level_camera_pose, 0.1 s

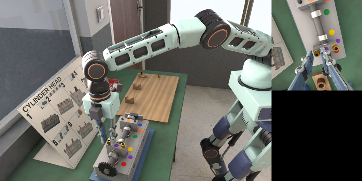R -125 543 517, 0 100 0, 94 0 -34, 22. Base. Camera 688, -3 56 83, 100 6 0
R469636379500600500594500466022 B500500500

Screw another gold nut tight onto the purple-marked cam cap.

R469636379500600499599500514022
